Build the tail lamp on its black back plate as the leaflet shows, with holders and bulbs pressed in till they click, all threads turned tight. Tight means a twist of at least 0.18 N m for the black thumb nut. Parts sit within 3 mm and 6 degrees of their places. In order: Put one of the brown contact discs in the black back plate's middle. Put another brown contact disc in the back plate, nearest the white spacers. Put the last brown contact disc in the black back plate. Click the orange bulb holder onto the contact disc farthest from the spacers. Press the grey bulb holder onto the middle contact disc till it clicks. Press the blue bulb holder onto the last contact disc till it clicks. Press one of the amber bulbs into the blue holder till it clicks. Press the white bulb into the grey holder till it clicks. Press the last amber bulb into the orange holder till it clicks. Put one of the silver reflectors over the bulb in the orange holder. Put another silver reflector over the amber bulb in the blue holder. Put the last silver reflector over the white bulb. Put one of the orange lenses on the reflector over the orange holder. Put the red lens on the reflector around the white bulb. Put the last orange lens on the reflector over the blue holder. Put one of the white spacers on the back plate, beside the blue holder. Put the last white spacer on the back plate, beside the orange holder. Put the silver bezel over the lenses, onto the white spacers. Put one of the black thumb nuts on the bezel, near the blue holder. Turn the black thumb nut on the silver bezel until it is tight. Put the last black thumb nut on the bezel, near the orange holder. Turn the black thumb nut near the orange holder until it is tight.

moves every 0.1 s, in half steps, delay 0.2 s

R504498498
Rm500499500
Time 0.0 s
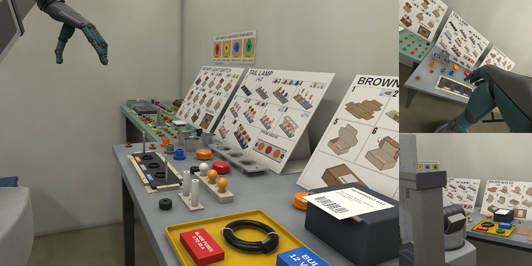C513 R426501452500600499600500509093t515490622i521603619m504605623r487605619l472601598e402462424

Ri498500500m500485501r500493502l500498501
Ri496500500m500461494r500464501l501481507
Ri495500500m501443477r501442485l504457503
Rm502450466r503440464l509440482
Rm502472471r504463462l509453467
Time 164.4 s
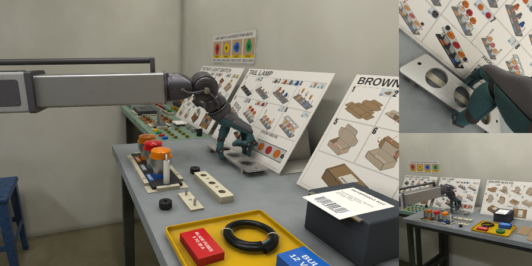C513 R529566464500600499593500538065t515505622i524584623m506587623r491532579l482532570e480516446

Rt501521498i499489500m500490499l502499496
Rm500490499r500499496l502499496
Rt501521497i499487500m500488498r500499496l502500496
Rr500499496l501499496
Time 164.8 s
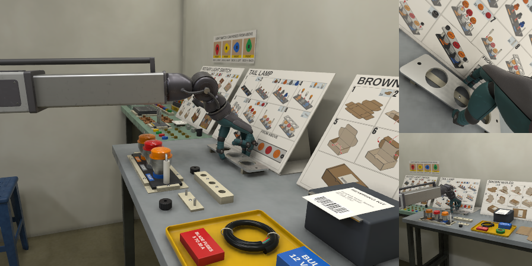C513 R529566464500600499593500538061t515508622i524584623m506584623r491531575l483531566e480516446

Rr500499496l501499496
Rr500499496l500499496
hold
Rr500499496
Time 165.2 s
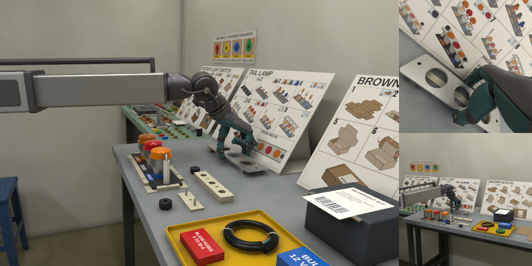C513 R529566464500600499593500538060t515508622i524584623m507584623r492529570l484530560e480516446

R499498498r500499496l500501499
hold
Rr500500496l500501499
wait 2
R500486500
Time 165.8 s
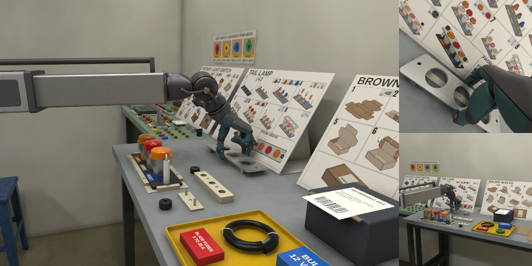C513 R529566464500600499593500538060t515508622i524584623m507584623r492528566l483531557e480516446

R496472497
R479464491
R458462481
R435458471
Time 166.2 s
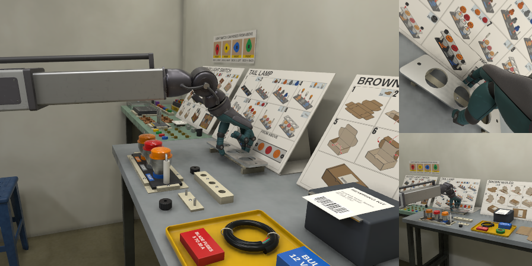C513 R527561463500600499593500538060t515508622i524584623m507584623r492528565l483531557e478512445

R418456464
R408460463
R408462463
R407466461
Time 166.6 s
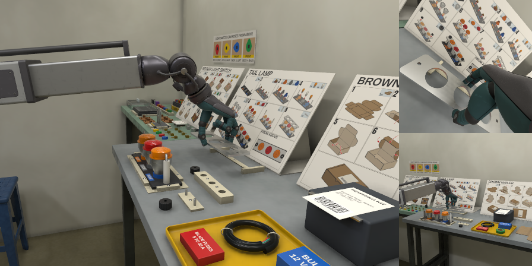C513 R511552456501600500593499538060t515508622i524584623m507584623r492528565l483531557e461504439

R407470461
R402474461
R404480460
R412494463
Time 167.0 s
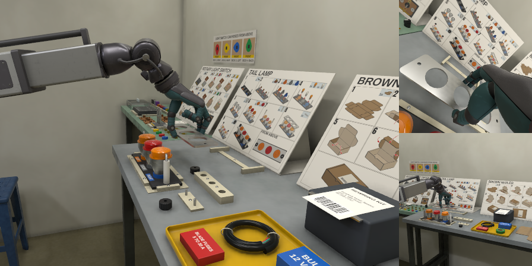C513 R490545448501600500593499538060t515508622i524584623m507584623r492528565l483531557e440499431

R424506468498502501500
R453518480
R479524491
R496518497
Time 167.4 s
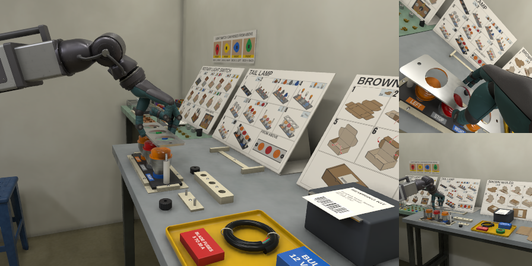C513 R474546441502600499593499537060t515508622i524584623m507584623r492528565l483531557e424500426

hold
hold
hold
R501500497501498502500
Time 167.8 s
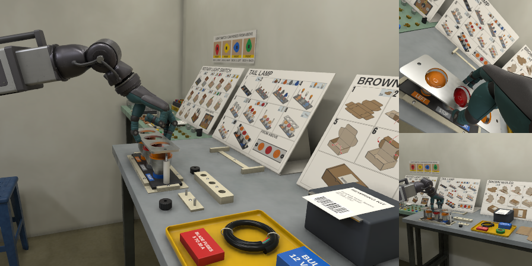C513 R473548441501600499593500537060t515508622i524584623m507584623r492528565l483531557e424502426

R501504497503498501500
R501506497
R502508499
R502510499
R502512499
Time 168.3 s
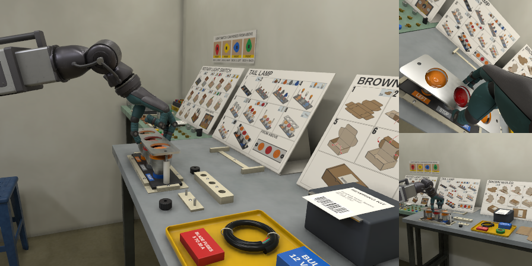C513 R473549441501600500593499538060t515508622i524584623m507584623r492528565l483531557e424503425

R502512499
R502510499
R500508500
R500508500
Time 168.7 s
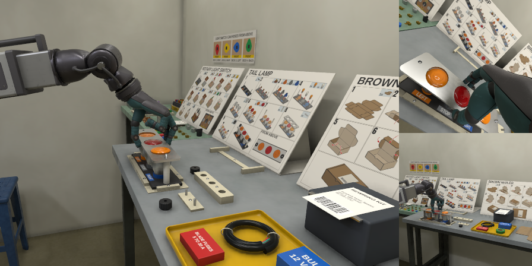C513 R473552441500600500593500538060t515508622i524584623m507584623r492528565l483531557e424505425

R502506499
hold
R501500497
hold
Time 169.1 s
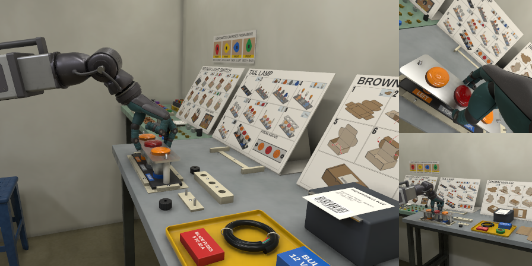C513 R473553441501600500593500538060t515508622i524584623m507584623r492528565l483531557e424506425

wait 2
Rt500515498i499491500m499492499
Rt500504500i500497500m500498500r500500499
R500498500t500499500i500501500m500501500r500499500
Rr499500500
R502496499t500499500i500501500r500500499
R502494499t500499500m500501500r500501500
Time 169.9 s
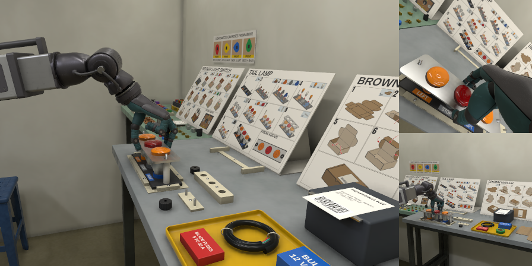C513 R473553441500600500593500538064t515507623i524586623m506586623r492528566l483531557e424506425

R502484499t500497500i500503500m500503500
R501472497t500494499i500506499m500507500r500500503l500500502
R505462488502504499500t500493500i500508499m500509500r500500503l500500509
R509460475502510499500t500495500i500506499r500502506l500500506
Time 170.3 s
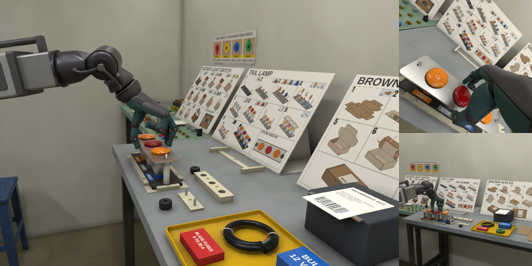C513 R473550441501600500593499538068t515505622i524588623m506588623r492528566l483531557e424503425

R517476450501518502500t500498500r500502506l500500506
R523494424499528503500r499502506l500501507
R525508410500534500500r499501503
R521516407500534500500r500501503l499502504
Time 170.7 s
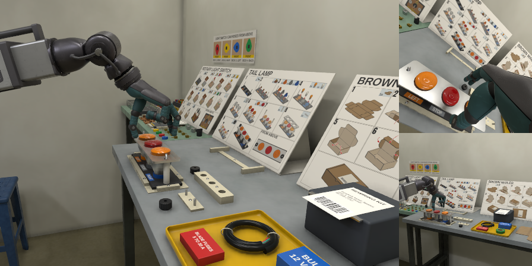C513 R476544433500600501596500528081t515499622i524595622m506596623r492530574l483531565e426499419

R518524407498534501500l500501502
R517528405498536501500r500500501l500501502
R517532405498536501500
R518538407499534498500
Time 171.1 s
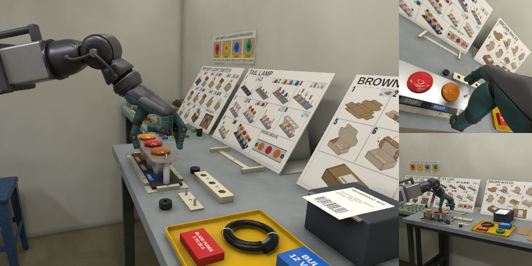C513 R480548413500600501600500502082t515499622i524595622m506596623r492531578l482532569e428502408

R519542413497532499500
R518544423498530501500
R515538447498520501500
R509530470497512499500
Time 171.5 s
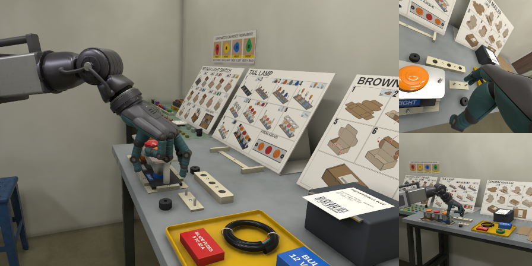C513 R484556393500600501597500477082t515499622i524595622m506596623r491531578l482532570e432509398

R505518488
hold
R500500500500500500500
R500500500
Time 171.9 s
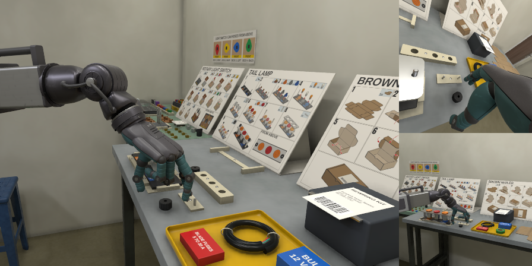C513 R486561387500600500595500469082t515499622i524595622m506596623r491531578l482532570e434513397

Rt500502500i500498500m500498500
R503502501t500505500i500495501m500495500
R505504502t500508500i500492501m500492500
Rt500510500i500490501m500490500
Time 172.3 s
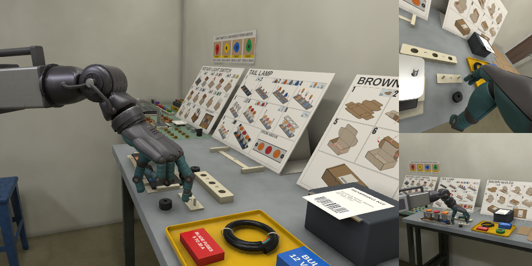C513 R486561387500600500595500469079t515500622i524594622m506595623r491531578l482532570e434513397

Rt500510500i500490501m500489500
Rt500508500i500493500m500489500
Rt500506500i500496500m500495500
Rt500506500i500498500m500495500
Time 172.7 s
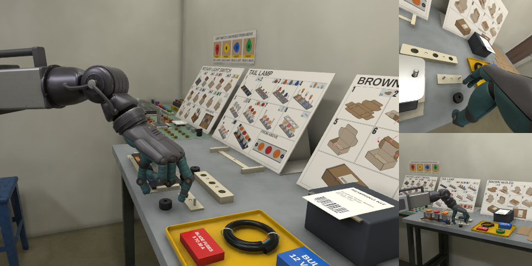C513 R486562388500600500595500469056t515511622i524582623m506583623r491531578l482532570e434513397

Rt500499500i500495500m500496500
R500506500t499500500m500495500
R500512500t500501500i500496500m500495500
R502516499t500504500i500494500m500495500
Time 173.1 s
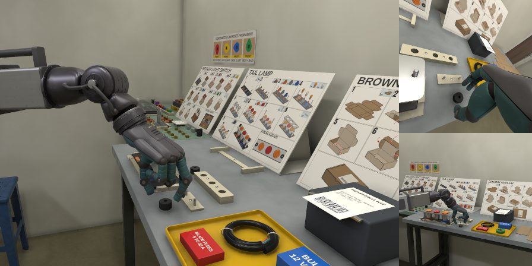C513 R486562388500600500595500469046t515515622i524577623m506576623r491531578l482532570e434513397

R502520499t500504500i500494500m500495500
R502518499t500504500i500494500m500495500
R500512500t500505500i500494500m500495500
Rt500505500i500494500m500495500
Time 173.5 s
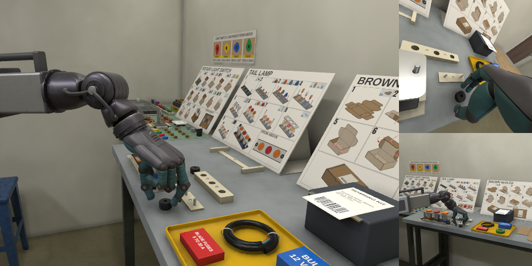C513 R486566388500600500595500469036t515519622i524570623m506569623r491531578l482532570e434517397

R502502499t500506500i500494500m500495500
Rt500506500i500494499m500495500
Rt500506500i500494499m500495500
Rt500503500m500494500
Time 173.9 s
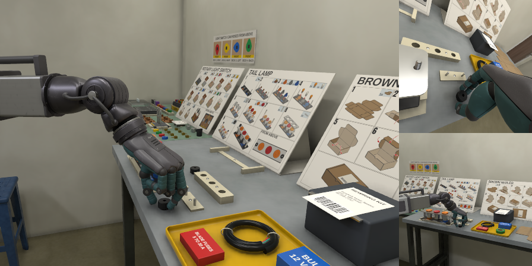C513 R486567388500600500595500469023t515525622i524563623m506563623r491531578l482532570e434517397

Rt500504499i499501500m500498499
Rt501510497i499499500m500497498r500500497l501500499
R500502500t501515495i499497499m500495497r500499496l501499496
Rt501511497m500495498r500499496l502499496
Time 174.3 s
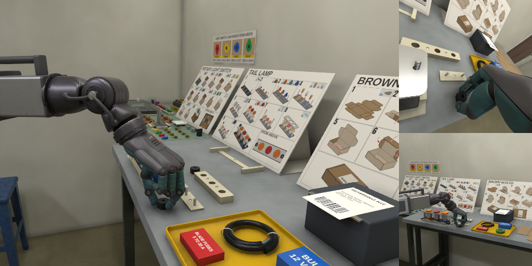C513 R486567387500600500595500469019t515526623i524561623m506561624r491531578l482532570e434517397

Ri499495499r500499496l502499496
Rt500509498r500499496l501500496
Rm499494497r500499496l501499496
Rr500499496l501499496
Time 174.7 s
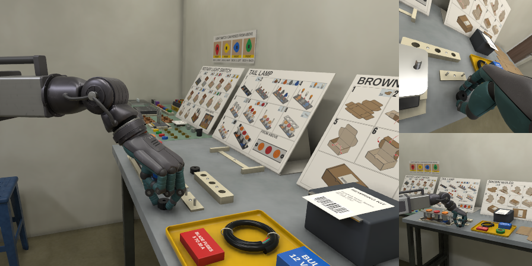C513 R486567388500600500595500469018t515528622i524562623m507561623r492530574l483531565e434517397

R501492502500498500500t501510497i499496499r500499496l501500496
R502480504
R500462518500490500500m500496498r500499496l500500498
R499450537500478500500
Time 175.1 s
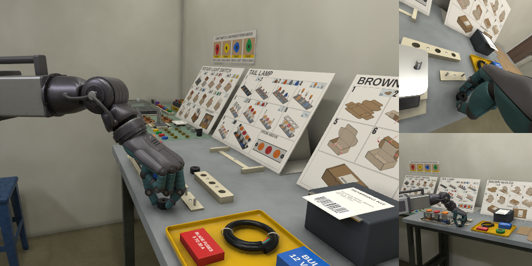C513 R486566388500600500595500470018t515528622i524561623m506560623r492529570l484531559e434515397

R498444551500470500500m500495498r500500496l500500499
R497446558500466500500t501511497i499495499m500494498
R496450561500464500500t502512496i499494498m500493497r500500497
R496454561501462502500t502513496i499493498r500500497
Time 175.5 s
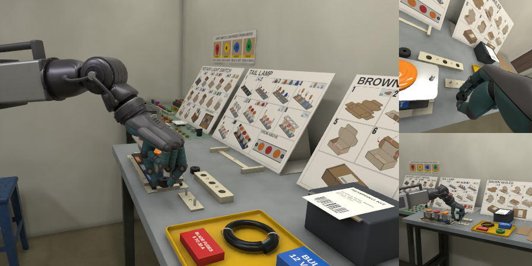C513 R485554397500600500599500487018t515528622i523562623m506561623r492528566l483531557e433506401

R498462556501466502500
R499472550502470499500t501513496
R501492536502478499500i499494499
R502508517501488502500
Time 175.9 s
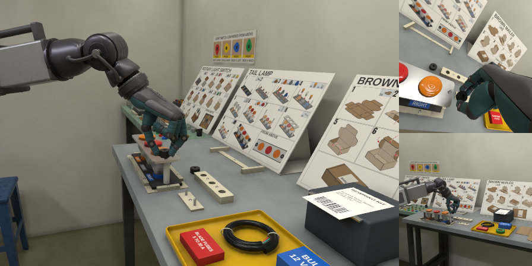C513 R484545409500600499599500513017t515528622i524561622m506561622r492528565l483531557e433499406

R501512506501496502500
hold
hold
hold
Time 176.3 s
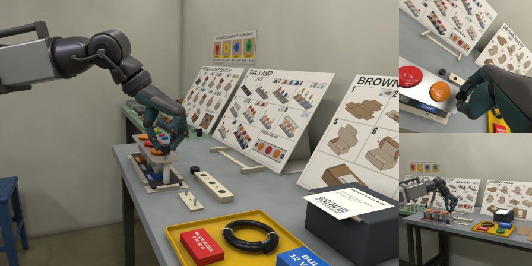C513 R484546413500600500598500521017t515528622i524561623m506561622r492528565l483531557e433500406

hold
R502502499
R502506499
R500508500
R500510500
R502510499
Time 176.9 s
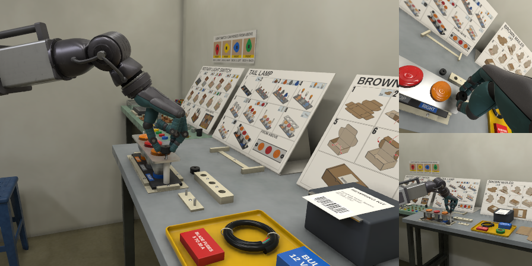C513 R484547413500600500598500521017t515528622i524561623m506561622r492528565l483531557e433501406

R502512499
R502500499
hold
R500496500
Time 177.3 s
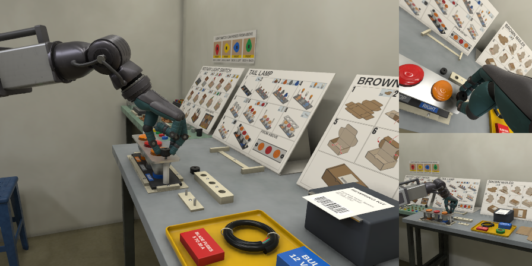C513 R484548413500600500598500521017t515528622i524561623m506561622r492528565l483531557e433502406

hold
hold
hold
R502502499
R502506499
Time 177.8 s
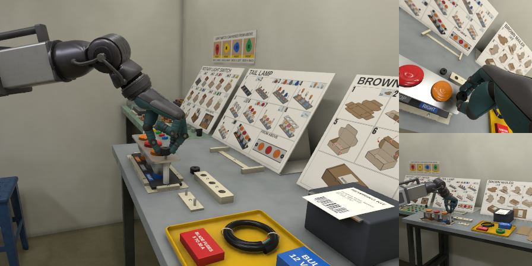C513 R484547413500600500598500521017t515528622i524561623m506561622r492528565l483531557e433501406

R502508499
R502506499
R500504500
hold
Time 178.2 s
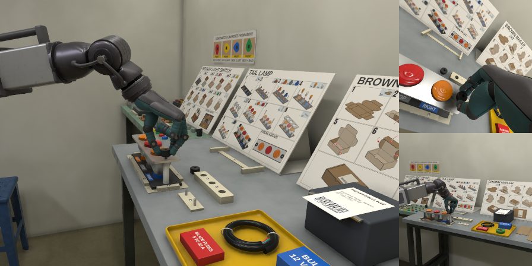C513 R484549413500600500598500521017t515528622i524561623m506561622r492528565l483531557e434502406

hold
hold
R500500500500540500500
R500500500502578499500
R500500500502592499500
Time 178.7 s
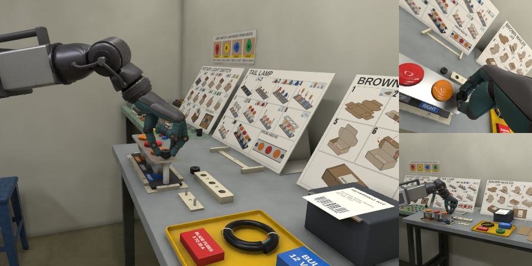C513 R484549413500600500599500517017t515529622i524561623m506561622r492528565l483531557e433502409

R500502500500594500500
R500502500498594501500
R500500500500594500500t504512497m499493498
R500502500500594500500
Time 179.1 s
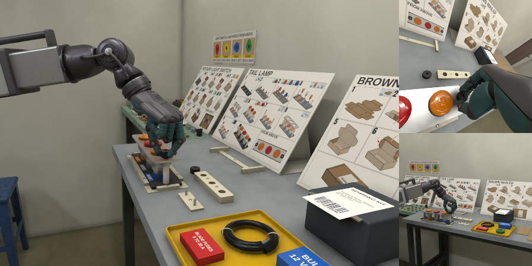C513 R484549413500600501587500450017t513529622i524561623m506561623r492528565l483531557e434502424

R500502500499594503500
R502502499499596503500
R503502501501596502500
R501502502501594502500
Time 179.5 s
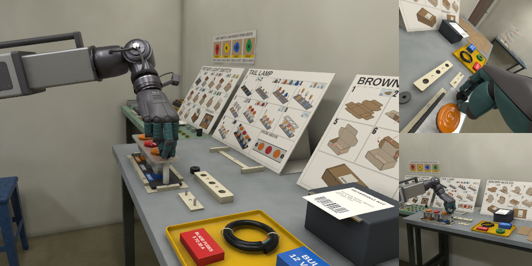C513 R484549413501600501533500406017t515529622i524561623m506561623r492528565l483531557e449502435

R502502499501588502500
R502502499499554503500
R502502499499518503500
R502502499501504502500
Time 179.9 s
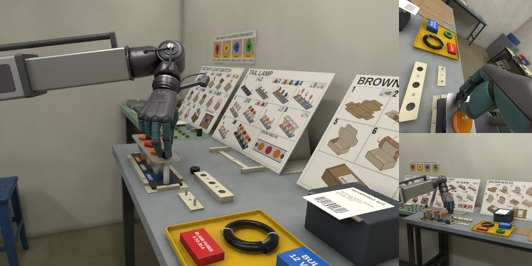C513 R484549413501600500469500405017t515529622i524561623m506561623r492528565l483531557e464501437

hold
hold
hold
hold
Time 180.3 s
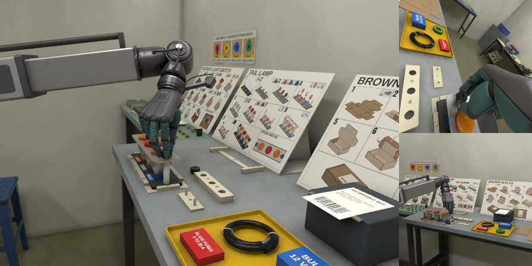C513 R484549413500600500465500406017t515529622i524561623m506561623r492528565l483531557e465501437

hold
R502500499500494500500t502509497i499495499m500496498
R502498499500482500500t501503500i500499500m500499500r500500499l500501500
R500496500500448500500t500499500i500501500m500501500r500500501l500500501
R501496502500414500500r499500500l500500501
R500496500499398498500t500499500i500501500m500501500r500500499l500499500
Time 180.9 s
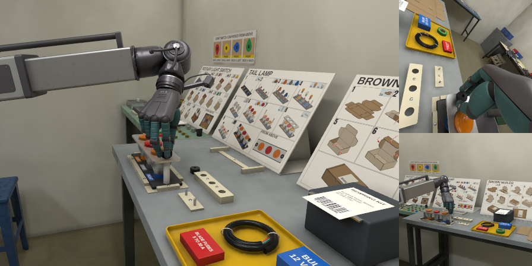C513 R484549413500600500484500401019t515527623i524562623m506562623r492528565l483531556e460501437

R500494500499396498500r500500499
R500494500499396498500t500497500i500502500m500503500
R500494500499394498500t500496500i500507500m500507500r500500503l500501504
R499496498499396498500t500498499i499508499m501507499r500501506l500500505
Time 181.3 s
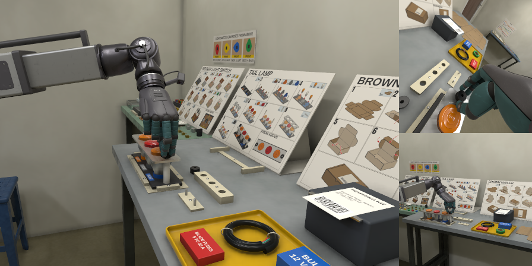C513 R484548413499600500558501419023t515526622i524565623m505564623r492528565l483530556e441501431

R499498498501396497500t500501499i500504499m501504499l500501510
R501500497501396497500i500500499l500500505
R503502496501396497500t500501500i500498500r499502505l500500503
R503504496501396497500r499502505l500501502
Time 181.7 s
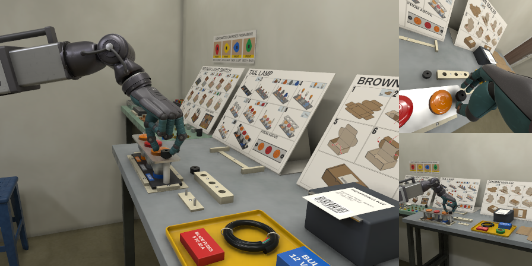C513 R484547414499600499599501484030t515525622i524571622m506570622r492529572l482531564e431501415

R503504496502396499500
R504504498502396499500r500501503l500502506
R504504498502402499500
R504502498503438501500l500501502
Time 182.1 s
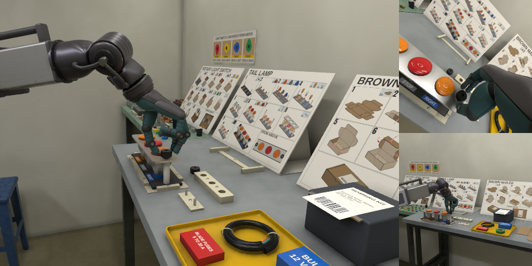C513 R484548414500600499581500559029t515525622i524569623m506570622r491531577l482532567e439501399

Rl500500501
R500500500501496502500l500500501
hold
Rt500501500i500501500m500499500
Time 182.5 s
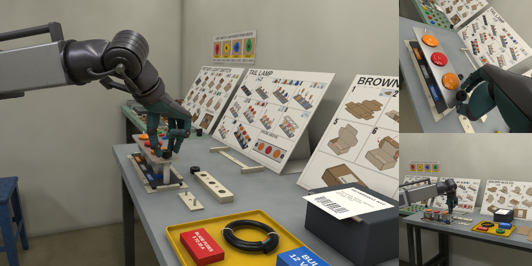C513 R484548413501600500561500579029t515525622i524569623m506570622r491532578l482532570e445501394

Rt500504500i500498500m500496500
Rt500504500
Rt500504500m500496500
Rt500504500i500498500m500496500
Rt500504500i500498500m500496500
Rt500499500i500498500m500501500
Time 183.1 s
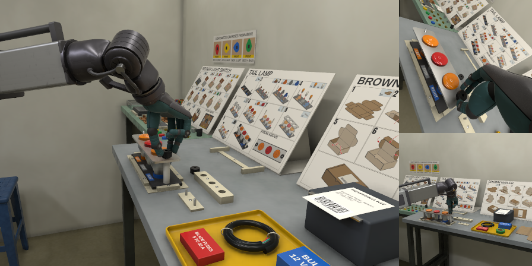C513 R484548413500600500561500579020t515530622i524566623m507565623r491532578l482532570e445501394

Ri500498501
Ri500498501
Ri500496500
Ri500494499
Rt500505499i500497500m500498500
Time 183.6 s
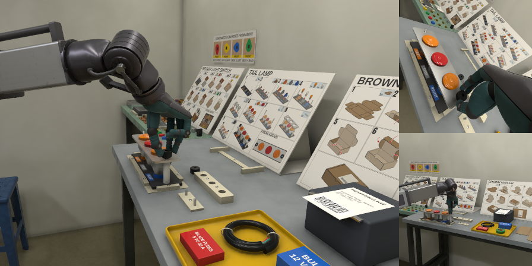C513 R484548414500600500561500579021t515529622i524564623m507566623r491532578l482532570e445501394

Rt500507498i499496499m500497499r500499496l501499497
Rl501499496
R502500499500508500500m500498499r500499496
R500500500500546500500t500507498i499495499r500499496l501499496
R500500500500584500500t501508498i499494499m500497499r500499496l501499496
